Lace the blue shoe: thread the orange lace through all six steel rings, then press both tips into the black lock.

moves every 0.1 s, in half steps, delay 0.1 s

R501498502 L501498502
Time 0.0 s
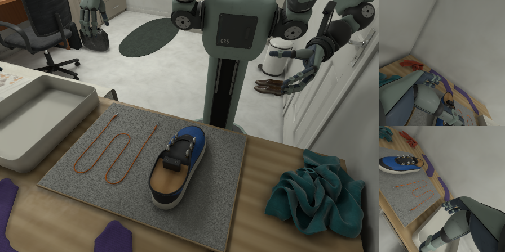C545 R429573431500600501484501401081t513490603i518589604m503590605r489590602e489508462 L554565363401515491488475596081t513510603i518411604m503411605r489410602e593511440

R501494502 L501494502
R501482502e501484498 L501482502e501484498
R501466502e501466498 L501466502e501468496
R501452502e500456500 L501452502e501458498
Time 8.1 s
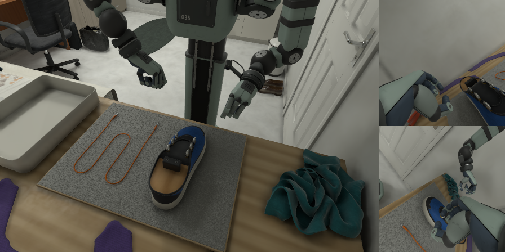C545 R474601390497600492595500470007t515526590i515553591m505536563r492534556e458500440 L524599357454581465526550582007t514475590i515446591m505464563r492466556e563513397

hold
R498522499507498498500
R495546497514494495500
R494568492520492495500
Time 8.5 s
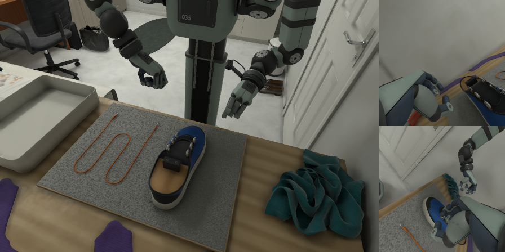C545 R475601390497600492595500470007t515526590i515553591m505536563r492534556e457501438 L525599357453581465526550582007t514475590i515446591m505464563r492466556e563513397

R495580488524492494500
R498586491524490494500
R498586493520492493500
R497584497514494495500
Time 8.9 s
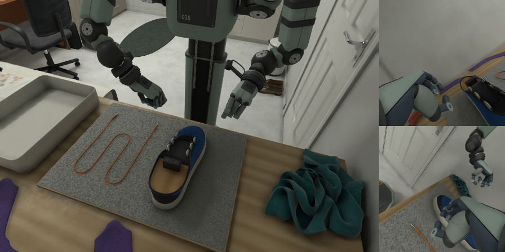C545 R474619388502599511597501477007t515526590i515553591m505536563r492534556e451517427 L525599357453581465526550582007t514475590i515446591m505464563r492466556e563513397

R498582499507498498500
R499568502
R499548502500500500500
R499526502
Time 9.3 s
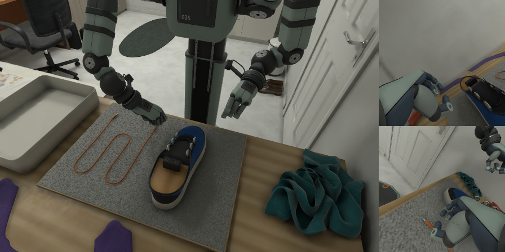C545 R474635388504598518598500479007t515526590i515553591m505536563r492534556e447534420 L525599357453581465526550582007t514475590i515446591m505464563r492466556e563513397

R499512502
hold
hold
hold
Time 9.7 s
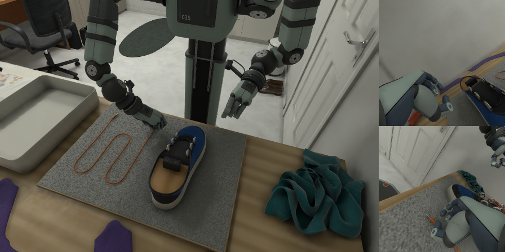C545 R474640388504598518598500480007t515526590i515553591m505536563r492534556e447538419 L525599357453581465526550582007t514475590i515446591m505464563r492466556e563513397

hold
hold
R501498504
hold
R499498504
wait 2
R499512502
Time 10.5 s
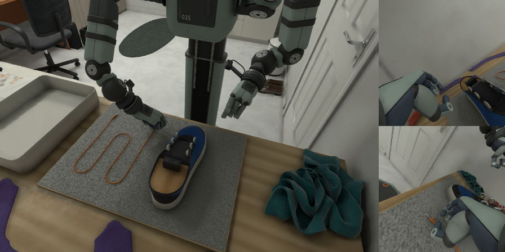C545 R474640388504598518598500480007t515526590i515553591m505536563r492534556e447537420 L525599357453581465526550582007t514475590i515446591m505464563r492466556e563513397

R499524502
R499520502498498499500
R499510502
hold
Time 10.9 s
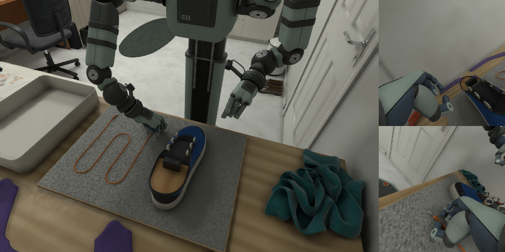C545 R474644388504598517598499480007t515526590i515553591m505536563r492534556e446541419 L525599357453581465526550582007t514475590i515446591m505464563r492466556e563513397

hold
hold
Rt500504500i500497500
Rt500505500i500495500
hold
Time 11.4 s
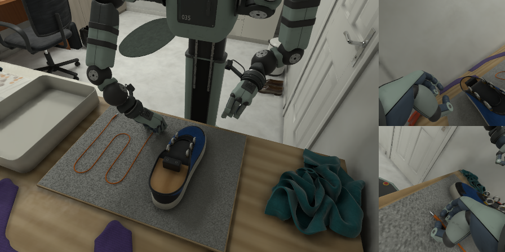C545 R474644388504598517598499480005t515527590i515552591m505536563r492534556e446541419 L525599357453581465526550582007t514475590i515446591m505464563r492466556e563513397

Rt500503500i501495500
R499498502i501495500
Rt500502500i501495500
Rt500503500i500495500
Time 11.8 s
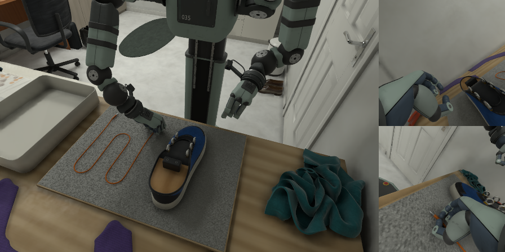C545 R474644388504598517598499480000t515531590i516546592m506536563r492534556e446541419 L525599357453581465526550582007t514475590i515446591m505464563r492466556e563513397

Rt500499500i500499500
Rt500502498i500498498m500500498r500500498
Rm500500497
Rt501504498i501496498r500500497
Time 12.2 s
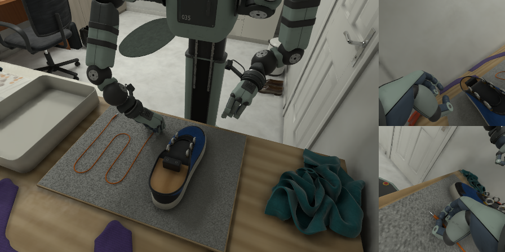C545 R474644388504598517598499480000t515531590i516545592m506536562r492534555e446541419 L525599357453581465526550582007t514475590i515446591m505464563r492466556e563513397

Rm500500497
Rm500500497r500500498
Rr500500498
hold
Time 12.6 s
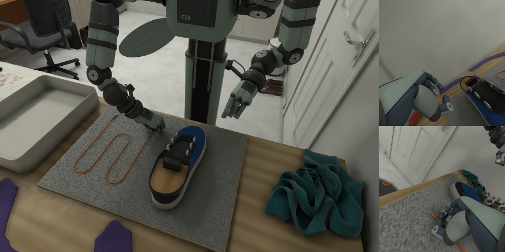C545 R474644388504598517598499480000t515531590i516545592m506536558r492534552e446541419 L525599357453581465526550582007t514475590i515446591m505464563r492466556e563513397

Rm500501498r500501498
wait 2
R499472502 L495502505
R499448502500502500500 L488504505500502500500
R501442498501514498500 L484508506
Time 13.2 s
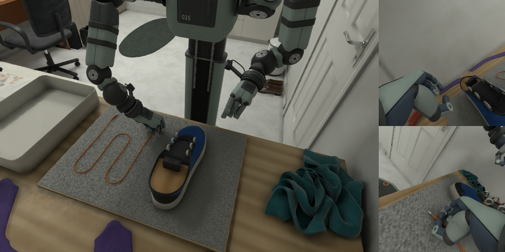C545 R474642388504598517598499480000t515531590i516545592m506537556r492535550e446539419 L524599357453581465526550582007t514475590i515446591m505464563r492466556e563513397

R502452494502526494500 L480510507502502499500
R501466490502532494500 L478510507502504499500
R501480490500534494500 L478508507
R501488490500534494500 L480510505500502500500
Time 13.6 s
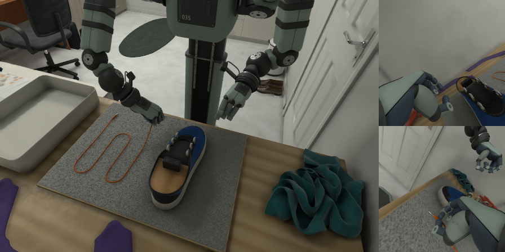C545 R475632386509598517594497465000t515531590i516545592m506537556r492535550e445530422 L520601358453582467528549583007t514475590i515446591m505464563r492466556e559514396

R501490488500534492500 L482510506501502498500
R501492490500534492500 L480510507502504499500
R501492490500534494500 L478508507
R501492490502534494500 L480508507500502500500
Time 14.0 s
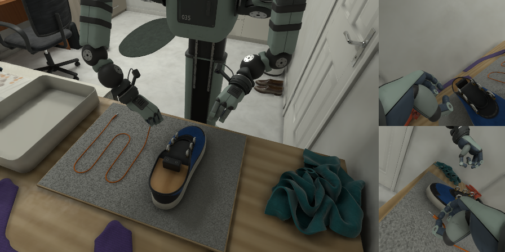C545 R475630383518597514581493442000t515531590i516545592m506537556r492535550e442527424 L516604358453583469530548582007t514475590i515446591m505464563r492466556e555515396

R501494490502534494500 L482510506500504500500
R503494490500534494500 L480510505
R503494488500534494500 L480510505502502499500
R501494490500534494500 L480510507502502499500
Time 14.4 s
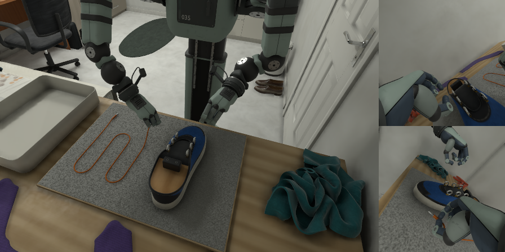C545 R476629380526596509563490423000t515531590i516545592m506537556r492535550e441525425 L511606359452583470532548582007t514475590i515446591m505464563r492466556e552516395

R501494490500534494500 L480508507501504498500
R503494490500534494500 L481510508
R503494490502534494500 L482510506502502501500
R503494490502534494500 L480510505502504501500
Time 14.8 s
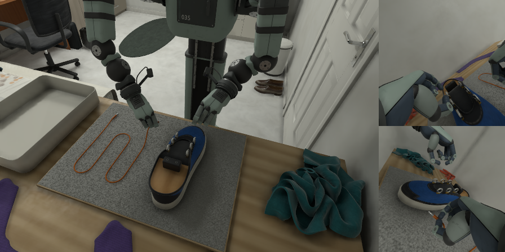C545 R476628377531595502541488410000t515531590i516545592m506537556r492535550e440523426 L507608360453584472534546582007t514475590i515446591m505464563r492466556e547517396

R503494488500534494500 L480510505
R503494490500534494500 L480510507501502498500
R503494490500534494500 L481512508502502499500
R504494491500534494500 L484512506
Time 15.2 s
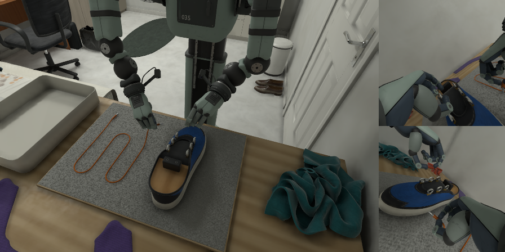C545 R477627374535593494516488402000t515531590i516545592m506537556r492535550e442522426 L502611361452584474536545582007t514475590i515446591m505464563r492466556e544518396

R503494490502534494500 L486516505500502500500
R503494488502534494500 L489518503500502500500e483518495
R505494489500534494500 L490520506
R507496489500534494500 L493520504
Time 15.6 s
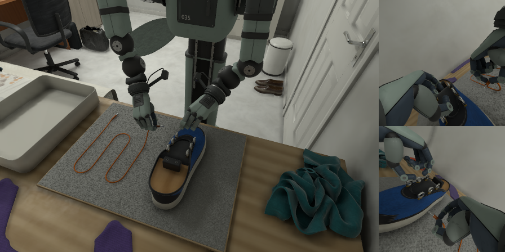C545 R477626372537592487493489401000t515531590i516545592m506537556r492535550e445520426 L499614361452584476537544582007t514475590i515446591m505464563r492466556e541521396

R509496488502534494500 L495522505
R520500487501530496500 L495518505
R527504484499524496500 L497516503
R530508487 L499512504
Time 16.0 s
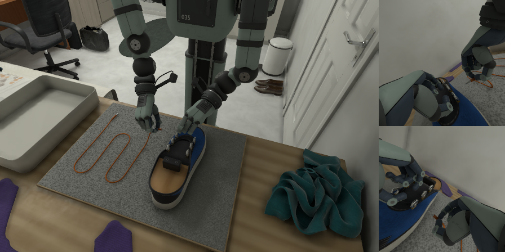C545 R480625368536591477466490406000t515531590i516545592m506537556r492535550e451520425 L497619362452584476537544582007t514475590i515446591m505464563r492466556e539525394

R527510492500504500500 L499508504
R517506496
R511502499 L499500502
hold
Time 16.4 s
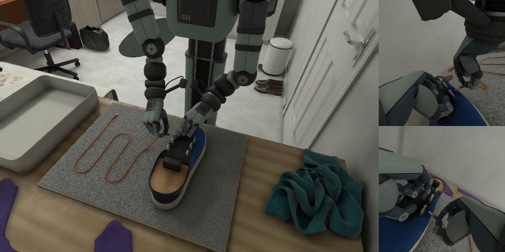C545 R485627366535590475461490409000t515531590i516545592m506537556r492535550e456523423 L497621362452584476537544582007t514475590i515446591m505464563r492466556e538527394

hold
hold
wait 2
L501498504
hold
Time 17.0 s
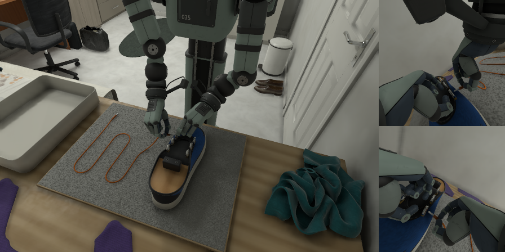C545 R486627365535590475461490409000t515531590i516545592m506537556r492535550e457524423 L497621362452584476537544582007t514475590i515446591m505464563r492466556e538527394

L501498504
hold
hold
R510496503 L498504499499502502500
R518494501e502506499 L496508499501504502500
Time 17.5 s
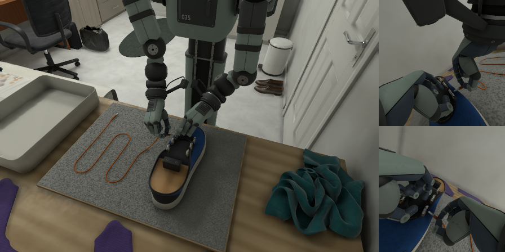C545 R486627365535590475461490409000t515531590i516545592m506537556r492535550e457524423 L497621362452584476537544582007t514475590i515446591m505464563r492466556e538527394

R521494497e497510497 L496508499501502502500
R517496496e493510496 L498506499501502502500
R516496496 L498504499
R513496497 L498502499
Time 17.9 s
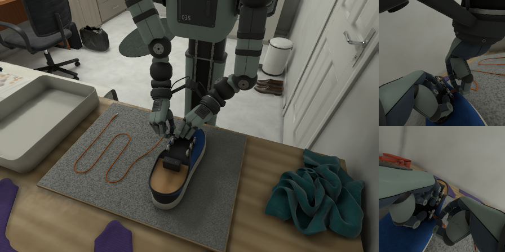C545 R490626365535590475461490409000t515531590i516545592m506537556r492535550e457525422 L496623361450584478538544581007t514475590i515446591m505464563r492466556e538530393

R510496501
R506496502
hold
L499500502
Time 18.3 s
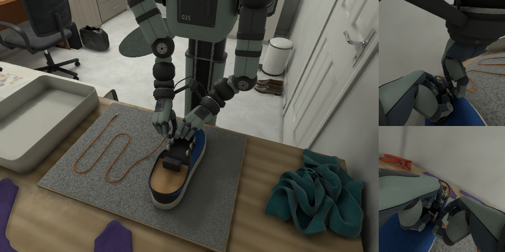C545 R492626364535590475461490409000t515531590i516545592m506537556r492535550e458525422 L496623361450584478538544581007t514475590i515446591m505464563r492466556e538530393

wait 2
L501500504t500498500i500501500
Lt500495500i500504500
L501500502
L501500502i500505500
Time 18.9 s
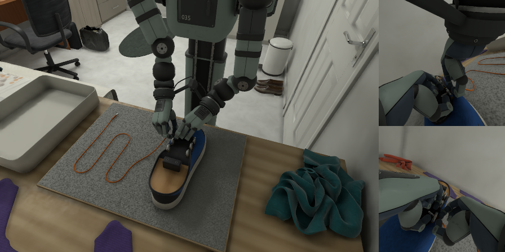C545 R492626364535590475461490409000t515531590i516545592m506537556r492535550e458525422 L496624361450584478538544581005t514473590i515447591m505464563r492466556e538530392

Lt500498500i500505500
Lt500498500
Lt500498500i501505500
Lt500497500i501505500
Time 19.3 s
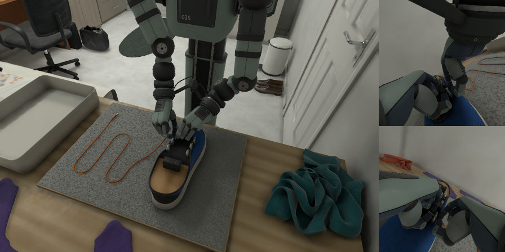C545 R492626364535590475461490409000t515531590i516545592m506537556r492535550e458525422 L496624361450584478538544581000t514469591i515453592m505464562r492466556e538531392

Lt500496500
Lt500496500
Lt500499499
Lt501498498i501504497m500500498r500500498
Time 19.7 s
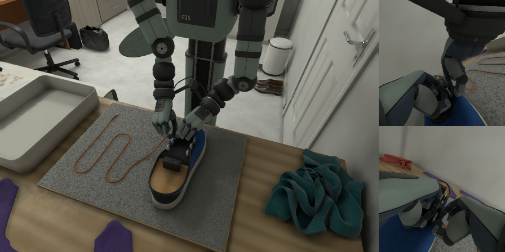C545 R492626364535590475461490409000t515531590i516545592m506537556r492535550e458525422 L496624361450584478538544581000t514467591i516456593m505464562r492466556e538531392

Lm500500497
Lt500497498i500504497r500500497
Lt500496498i500504498m500500497
Lr500500498
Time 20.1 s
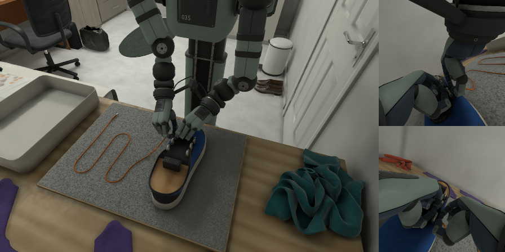C545 R492626364535590475461490409000t515531590i516544592m506537556r492535550e458525422 L496624361450584478538544581000t515468591i517457592m505464560r492466554e538531392

Lm500500498r500500498
hold
hold
Rt500503499
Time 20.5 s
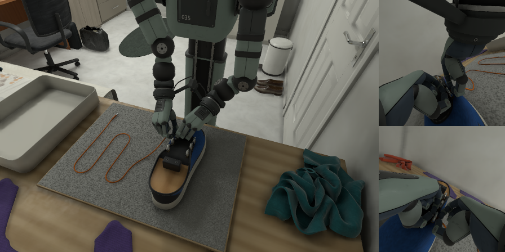C545 R492626364535590475461490409000t515531590i516544592m506537556r492535550e458525422 L496624361450584478538544581000t514468591i516457592m505464558r492466551e538531392

Rt500501500i500498499
Rt500500499i500501500
Rt500499500
hold
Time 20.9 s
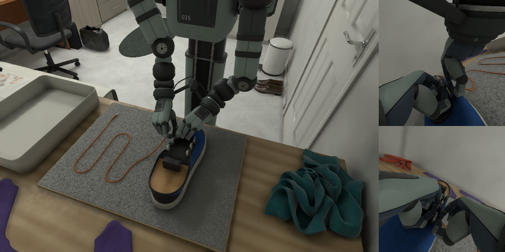C545 R492626364535590475461490409000t515530590i516545592m506537556r492535550e458525422 L496624361450584478538544581000t514468591i516457592m505464557r492466551e538531392

Rt500498500i500502500
Rt500498500i500502500
Rt500495500i499506500m500500501r500500501
Ri499507500m500499503r500499503
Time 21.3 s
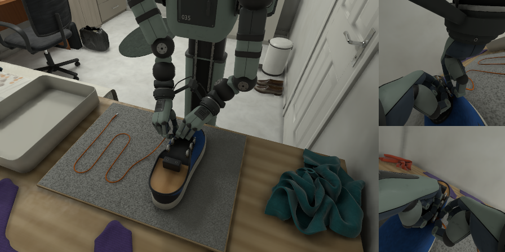C545 R492626364535590475461490409001t515528590i516547592m506537556r492535550e458525422 L496624361450584478538544581000t514468591i516457592m505464557r492466551e538531392

Rt500497500m500500504r500499504
Ri499503500m500500505
Rr500500503
Rt500501500
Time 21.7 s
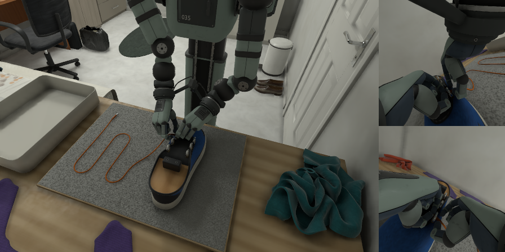C545 R492626364535590475461490409008t515525590i515553592m506537560r492534554e458525422 L496624361450584478538544581000t514468591i516457592m505464557r492466551e538531392

L503496503497500497500
L508494502491498494500
R499490502m500500501 L510490501488498489500
R499480502 L515488500486496484500
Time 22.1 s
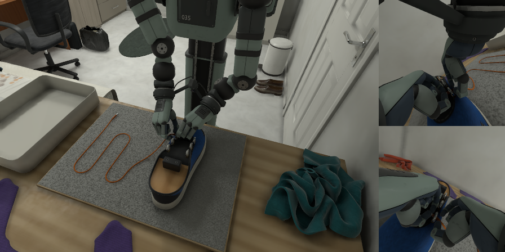C545 R492626364535590475461490409007t515526590i515553592m506537562r492534555e458525422 L497623361453584474539546580000t514468591i516457592m505464557r492466551e537530393

R506470502499500502500 L519484499483496485500
R512462501497500505500 L523482498484498490500
R525464498494498509500e517488505 L526484494489500501500
R537474493489496512500e519504497 L526488494495502513500e498548483
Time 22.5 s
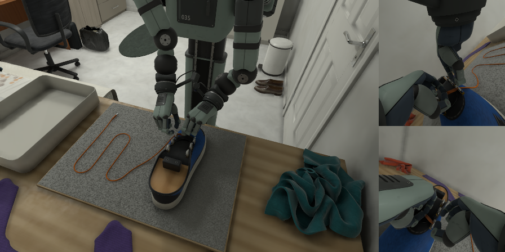C545 R493619364533591474461488409007t515526590i515553592m506537562r492534555e459521424 L501620359461585464542551575000t514468591i516457592m505464557r492466551e535527395

R538488489488496513500e517520490 L522490495499502520500e535562468
R532502490491496512500e512530487 L517496496502502525500e593556454
R520508493494498509500e502532486 L513496497500502523500e608542460
R509512496e493528488 L509494498498500514500e572526479
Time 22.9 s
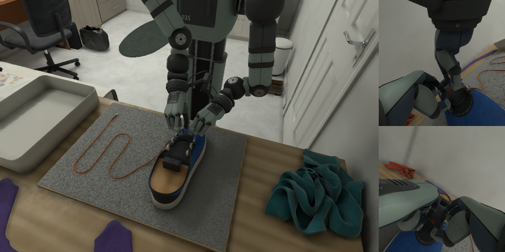C545 R500617361527591468465479409007t515526590i515553592m506537562r492534555e463524423 L504619358450579464536556574000t514468591i516457592m505464557r492466551e543537389

R500510500e488522491 Le531510494
R495506503e485516494 L497498505499502502500
R495502503e488510497
hold
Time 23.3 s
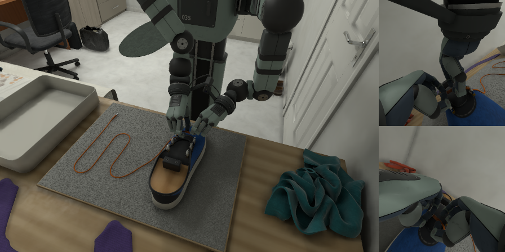C545 R501620361525591467466477409007t515526590i515553592m506537562r492534555e461528421 L505618358445575464533559574000t514468591i516457592m505464557r492466551e553541386

hold
R501498502
hold
hold
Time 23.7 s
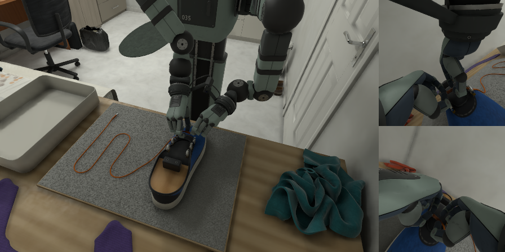C545 R501620360525591467466477409007t515526590i515553592m506537562r492534555e461529421 L506618358444575464533559574000t514468591i516457592m505464557r492466551e553541386

hold
L497498505
R497498503
hold
L499500504
